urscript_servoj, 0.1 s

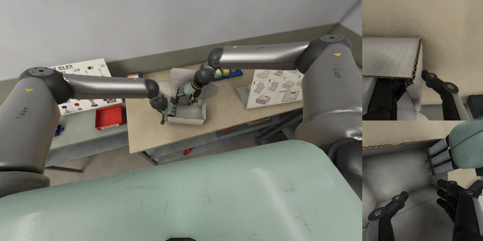R joints 88 42 -107 102 -50 -1 80, 553 -113 112, 14 36 -92, 34 85 39, 60, tips 0 -40 145, 23 39 146, 0 38 147, -23 38 146. L joints 83 15 -113 95 -52 -27 55, 545 -8 38, 35 -15 -93, 35 94 -2, 11, tips 0 5 144, 23 -26 146, 0 -23 146, -23 -21 146. Torso joints 838. Base. Head -11 62. Camera 120 -13 695, 46 -9 -88, -18 -98 0
servoj([1.5400, 0.7292, -1.8605, 1.7767, -0.8759, -0.0160, 1.3974]) # right
rq_move(133) # right
set_thumb([0.000, -0.040, 0.145]) # right
set_index([0.023, 0.039, 0.146]) # right
set_middle([0.000, 0.038, 0.147]) # right
set_ring([-0.023, 0.038, 0.146]) # right
servoj([1.4520, 0.2599, -1.9783, 1.6613, -0.9040, -0.4719, 0.9600]) # left
rq_move(234) # left
set_thumb([0.000, 0.005, 0.144]) # left
set_index([0.023, -0.026, 0.146]) # left
set_middle([0.000, -0.023, 0.146]) # left
set_ring([-0.023, -0.021, 0.146]) # left
set_torso([0.838])
set_base([0.000, 0.000, 0.0000])
set_head([-0.1855, 1.0805])

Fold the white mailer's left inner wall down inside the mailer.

servoj([1.5054, 0.6642, -1.8533, 1.7157, -0.8534, -0.0267, 1.3965]) # right
set_middle([0.000, 0.039, 0.147]) # right
servoj([1.4513, 0.2617, -1.9785, 1.6634, -0.9012, -0.4733, 0.9594]) # left
rq_move(255) # left
set_thumb([0.000, -0.004, 0.140]) # left
set_index([0.023, -0.021, 0.145]) # left
set_middle([0.000, -0.016, 0.143]) # left
set_ring([-0.023, -0.010, 0.142]) # left
set_base([0.000, 0.000, 0.0006])
